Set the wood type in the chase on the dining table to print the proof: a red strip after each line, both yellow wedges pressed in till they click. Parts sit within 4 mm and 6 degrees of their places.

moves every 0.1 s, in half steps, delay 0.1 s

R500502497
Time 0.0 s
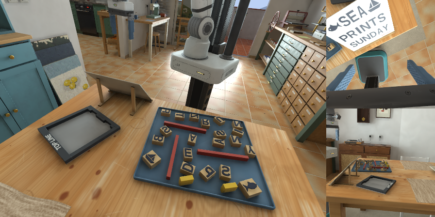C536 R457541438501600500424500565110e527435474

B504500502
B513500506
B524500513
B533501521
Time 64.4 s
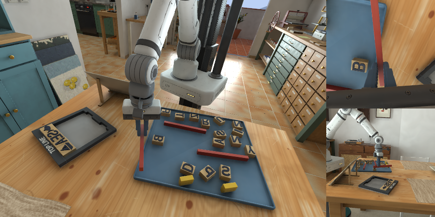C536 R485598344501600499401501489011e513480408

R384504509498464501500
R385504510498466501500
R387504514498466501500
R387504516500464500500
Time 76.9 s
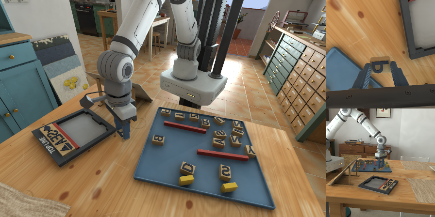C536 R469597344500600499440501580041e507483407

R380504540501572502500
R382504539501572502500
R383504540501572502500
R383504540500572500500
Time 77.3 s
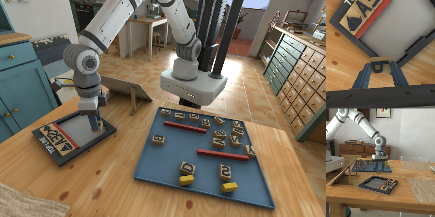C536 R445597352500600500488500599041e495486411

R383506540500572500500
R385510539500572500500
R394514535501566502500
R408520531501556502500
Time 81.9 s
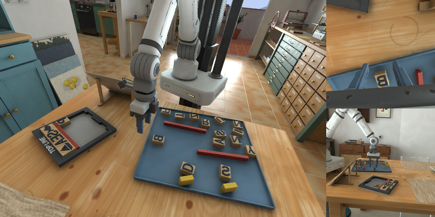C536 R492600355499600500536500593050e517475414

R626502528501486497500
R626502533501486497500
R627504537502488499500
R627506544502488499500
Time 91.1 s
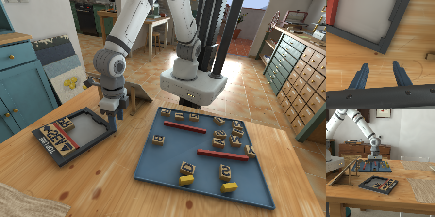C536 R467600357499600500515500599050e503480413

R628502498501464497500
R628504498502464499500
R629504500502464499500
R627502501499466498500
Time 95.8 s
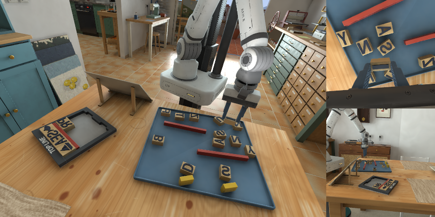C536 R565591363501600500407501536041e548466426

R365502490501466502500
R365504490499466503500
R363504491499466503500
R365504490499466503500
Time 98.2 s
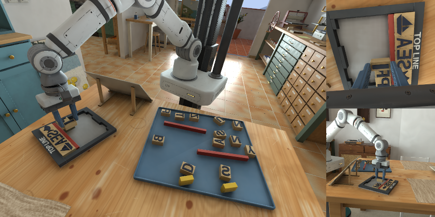C536 R420601356501600500438500421041e479499411

hold
R501506497
R501518497
R501530497
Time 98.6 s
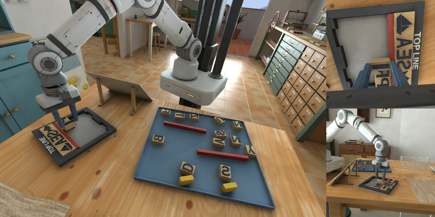C536 R420601356500600500438500421041e479499411

R499534498
R499530498
R494522499
R492514498
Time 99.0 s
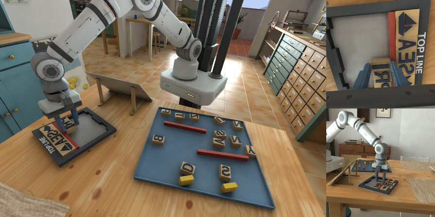C536 R420607356501600500438500422041e478501410

R493508497
R496504498
hold
hold
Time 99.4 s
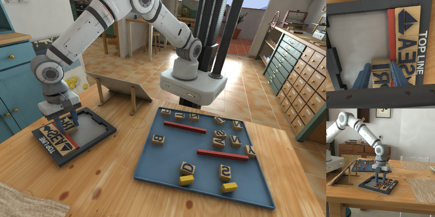C536 R419608356501600500438501422041e477503410

R501504497
R501504497501500502510
R501504497501500502503
R501502497500500500500
R501492497
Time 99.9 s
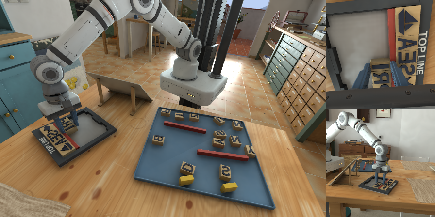C536 R419608356500600501438501422043e477503410

R501484497
R502482499
R503486498500500500506
R512486497
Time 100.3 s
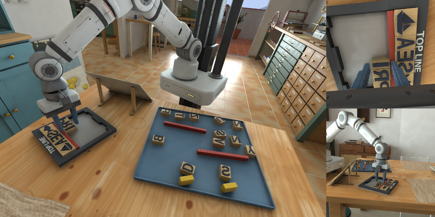C536 R419605356500600500438500422044e478501410

R529484498500498500500
R558484498500494500500
R584490498500490500500
R607494495500488500500
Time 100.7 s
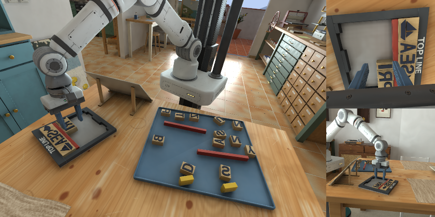C536 R425602356500600500439500420050e482496411

R621498495500488500500
R628500495502488499500
R628502495502488499500
R628504495502488499500
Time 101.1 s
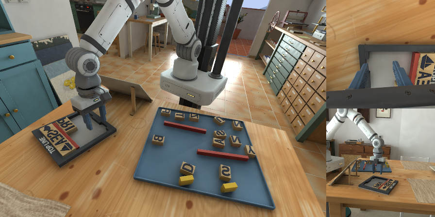C536 R449600356500600500447500415050e495485412

R628504495500486500500
R628502495499486498500
R628502495501488497500
R628504495502488499500
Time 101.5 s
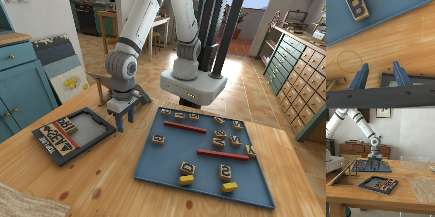C536 R476600355500600500455500411050e509478413

R628504495500488500500
R628504495499486498500
R628502495501486497500
R628504495502488499500
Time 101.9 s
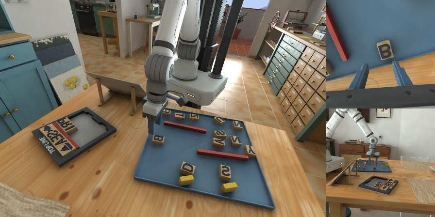C536 R502600354500600500463500407050e522474413

R628502495500488500500
R628502495499486498500
R628504495501486497500
R630504494501488497500
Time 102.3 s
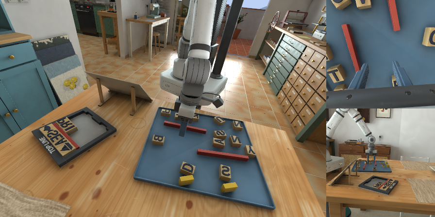C536 R529600354499600500472500404050e535472414

R630504494502488499500
R628504495500488500500
R627508497499488498500
R617510496501488497500
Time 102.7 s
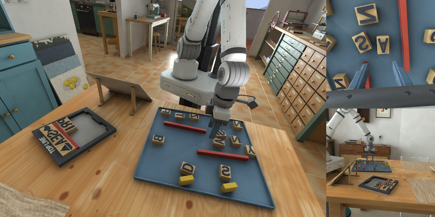C536 R559600353499600500482500402050e551473413

R599514495501490497500
R571514495502492499500
R543514496
R521508496
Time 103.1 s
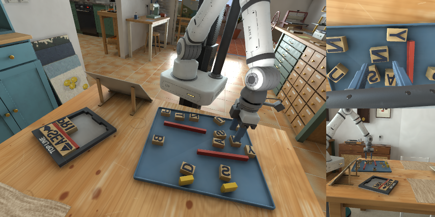C536 R576602353500600500488500401050e558475411

R506506498499500498500
hold
R499504498
R499506496
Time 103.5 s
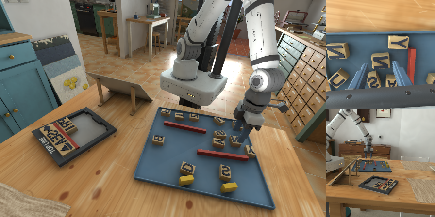C536 R579603353500600500489500401050e559476411

R499516498
R497526499
R499528498
R501522497
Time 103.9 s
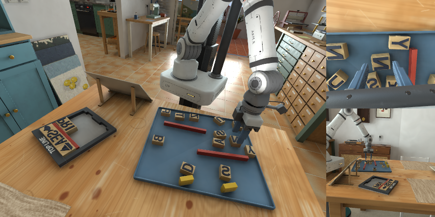C536 R579606353500600500489500401050e560478409

R501516497
hold
hold
R499504498500498500483
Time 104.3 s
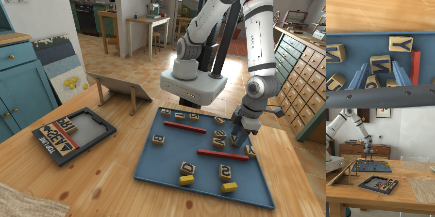C536 R579608353500600500489500401050e560479408

hold
hold
hold
hold
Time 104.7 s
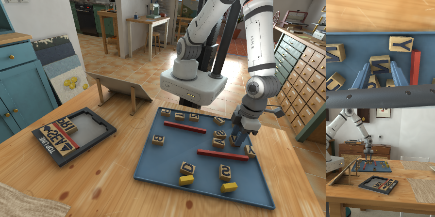C536 R579608353500600500489500401041e560479408

hold
R501484497
R499464498
R487456499500502500500
R468462499500504500500
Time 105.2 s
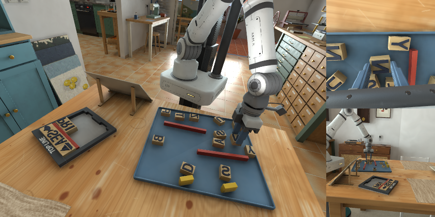C536 R579605352500600500489500401041e559477410

R438472497500506500500
R411480496500510500500
R386490498501512502500
R372496497501514502500
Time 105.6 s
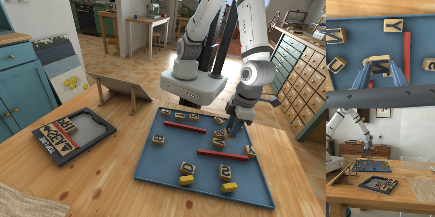C536 R567598352501600500485500401041e552472414

R365500497501514502500
R363502498501514502500
R364502496501514502500
R364504496500514500500
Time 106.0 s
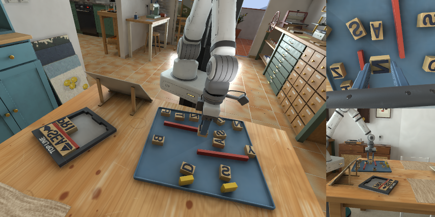C536 R540597353501600500475500403041e540471415

R364504496500514500500
R365504497501514502500
R365504497501514502500
R364504496499514503500
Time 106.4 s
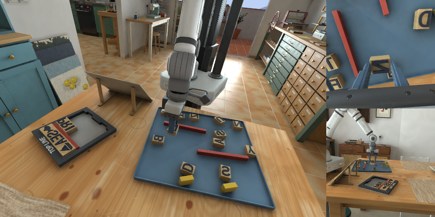C536 R509596352501600500464501407041e523473414

R364504496499514503500
R365504497501514502500
R365504497501514502500
R364504496501514502500
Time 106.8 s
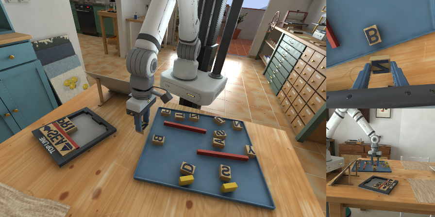C536 R484596352501600500456500410041e513476413

R365504494501514502500
R365504497500514500500
R365506497498514501500
R367510498499514503500
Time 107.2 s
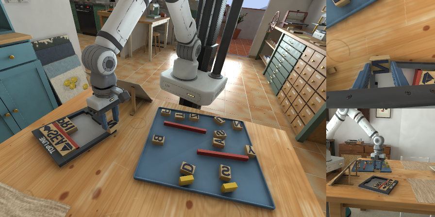C536 R456597352501600501447501415041e499483412

R381516496501512502500
R397520495500510500500
R426522496500508500500
R454520499
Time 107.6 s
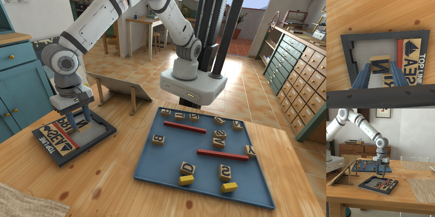C536 R431599352501600500440501420041e486494410

R480514499499502503500
hold
hold
R501504497
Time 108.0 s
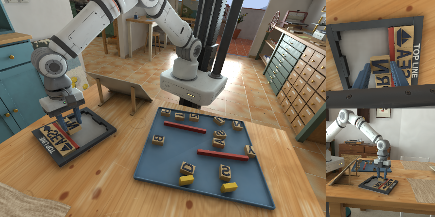C536 R425601352500600500438500421041e482498409

R501506497
R501518497
R499530498
R499536498
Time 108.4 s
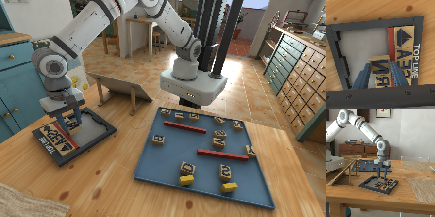C536 R425602352500600500438500421041e482498409

R499532498
R495522496
R491514497
hold
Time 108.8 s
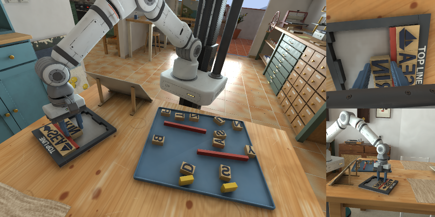C536 R424608352500600500438500421041e480502408

R496504498500500500500
hold
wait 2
R501504497500500500510
R501504497500500500503
